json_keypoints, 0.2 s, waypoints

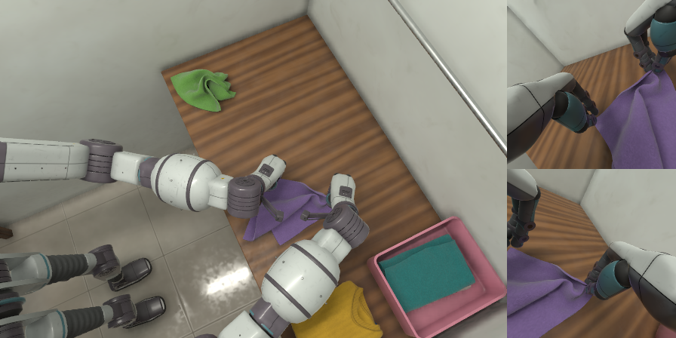R 871 -101 72, 6 5 -100, 69 72 8, 0, tips 20 48 154, 30 64 155, 6 65 155. L 724 25 77, 7 6 -100, -79 -61 -9, 0, tips 20 -49 152, 31 -66 155, 5 -65 154. Base. Camera 529 -256 1148, 14 30 -94, 90 -43 0
{"right": {"points": [864.8, -107.8, 191.7, 864.5, -108.4, 71.3, 878.3, -94.1, 72.9], "thumb": [20.2, 48.0, 153.8], "index": [30.1, 63.6, 155.2], "middle": [6.4, 64.9, 154.7]}, "left": {"points": [715.6, 18.6, 196.6, 716.5, 19.3, 76.2, 732.3, 31.5, 78.1], "thumb": [20.1, -49.2, 152.1], "index": [31.4, -66.1, 155.3], "middle": [5.4, -65.3, 154.3]}, "base": [0.0, 0.0, 0.000]}

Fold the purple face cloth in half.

{"right": {"points": [876.8, -101.8, 177.0, 871.8, -107.1, 56.8, 886.0, -92.4, 57.3], "thumb": [25.6, 82.1, 139.0], "index": [28.4, 40.2, 144.5], "middle": [6.9, 54.0, 148.9]}, "left": {"points": [717.9, 19.7, 194.5, 701.3, 6.5, 72.4, 750.1, 44.9, 77.5], "thumb": [20.1, -23.0, 152.6], "index": [31.0, -91.1, 155.3], "middle": [5.4, -89.4, 155.0]}}
